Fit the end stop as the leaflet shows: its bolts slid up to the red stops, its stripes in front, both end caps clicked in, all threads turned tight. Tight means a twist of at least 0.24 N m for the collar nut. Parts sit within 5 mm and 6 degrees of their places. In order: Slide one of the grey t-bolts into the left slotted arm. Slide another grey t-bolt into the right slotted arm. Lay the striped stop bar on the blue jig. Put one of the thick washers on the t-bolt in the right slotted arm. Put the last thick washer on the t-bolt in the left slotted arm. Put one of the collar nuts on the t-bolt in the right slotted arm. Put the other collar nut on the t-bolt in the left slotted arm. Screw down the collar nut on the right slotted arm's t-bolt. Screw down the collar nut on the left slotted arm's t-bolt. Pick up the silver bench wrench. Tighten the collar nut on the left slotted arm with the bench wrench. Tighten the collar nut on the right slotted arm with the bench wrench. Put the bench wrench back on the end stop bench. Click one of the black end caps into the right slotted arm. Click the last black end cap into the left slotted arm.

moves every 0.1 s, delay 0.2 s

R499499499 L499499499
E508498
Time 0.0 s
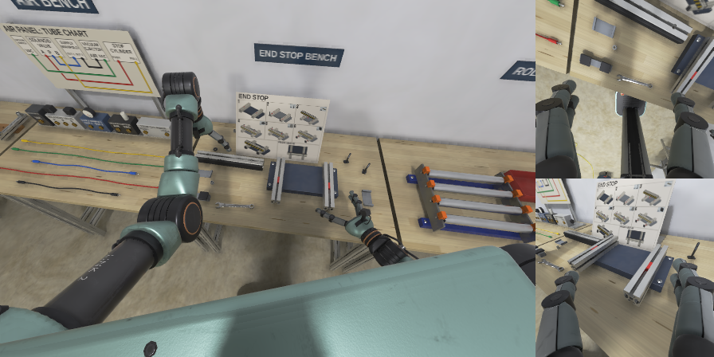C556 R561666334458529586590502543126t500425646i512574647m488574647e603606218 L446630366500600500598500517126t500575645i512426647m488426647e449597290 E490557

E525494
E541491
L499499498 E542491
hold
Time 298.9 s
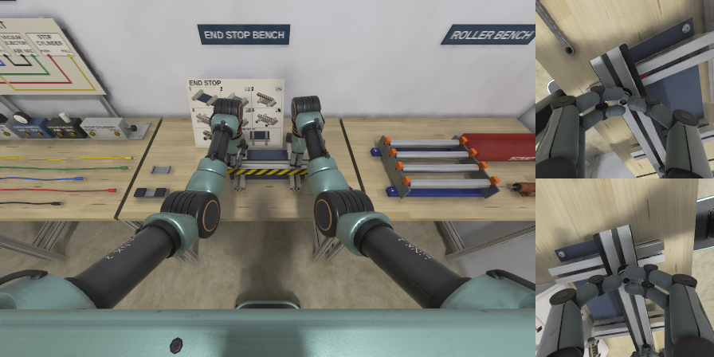C554 R525646377500600500481500402002t500488629i512508631m488507631e538596298 L471648377500600501547500588002t500511629i512491630m488494630e458597298 E500554

R500500499
R500502499
R500503498
R500503498
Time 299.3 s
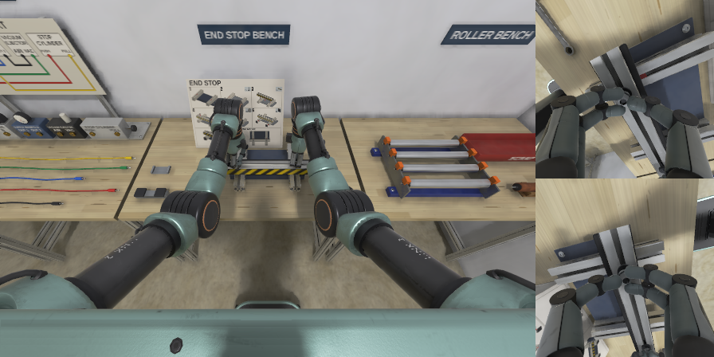C554 R525647377500600500481500402002t500488629i512508631m488507631e538596298 L471648377500600501547500588002t500511629i512491630m488494630e458597298 E500554

R500503499
R500503499
R501504498
R500499499t500504498i500496498m500498499
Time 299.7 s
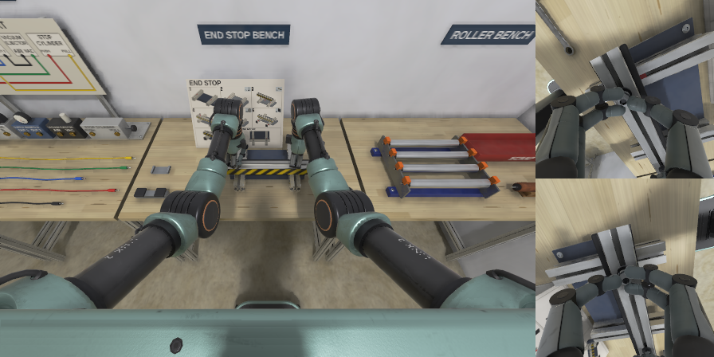C554 R525648377500600500481500402002t500488629i512508631m488506630e538596298 L471648377500600501547499588002t500511629i512491630m488494630e458597298 E500554

R500498498t500505498
hold
Rm500496498
hold
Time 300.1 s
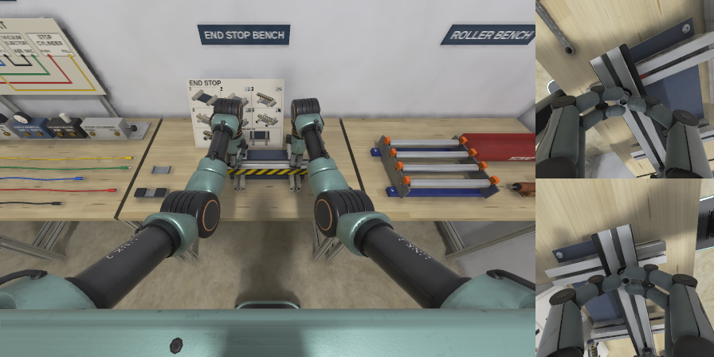C554 R525648377500600500481500402002t500488629i512508631m488507630e538597298 L471648377500600501547500588002t500511629i512491630m488494630e458597298 E500554

hold
Rt500503498i500497498m500497498
Rt500504498i500496498 Li500505497m500503498
R501499499500502500500m500496498 L500499499500501500500t500494497i500506497m500504498
R501499499500504500500t500505498 L500499499500504500500t500493496i500507497m500505497
R500499499500514500500 L500499499500514500500
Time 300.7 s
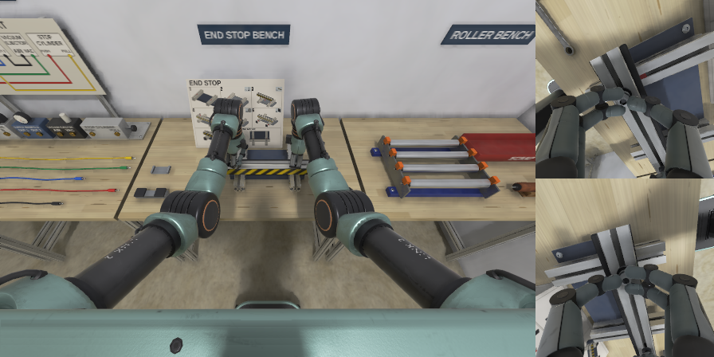C554 R526648377500600500479500402002t500488629i512508631m488507630e538597298 L471648377500600500548500588002t500511629i512491630m488494630e458597298 E500554

R500499499501526500500 L500499498500526500500
R500499498501540500500 L500499498500540500500
R500499498500550500500 L500499498501551500500
R500499498500556500500t500505497i500495497 L500499499501556500500
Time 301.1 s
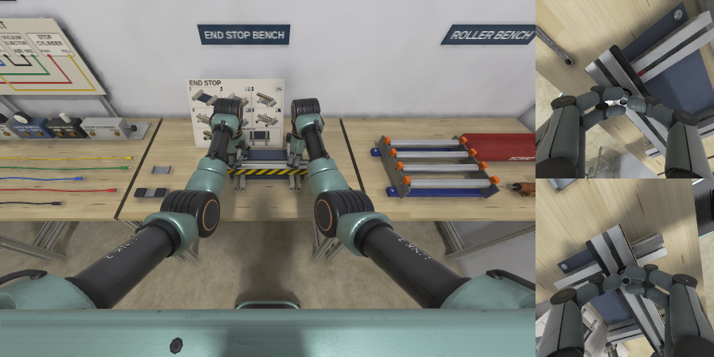C554 R525648377500600501441500419002t500488629i512508631m488507631e538597298 L471648377500600500580500560001t500511629i512491631m488494630e458597298 E500554

R500499499500559500500 L500499499500558500500
R500499499500559500500t500506497m500495497 L500499499500559500500
R501499499500557501500t500506496i500494497m500494497 L500499498500558500500
R501499499500558501500t500507496 L500499498500558500500
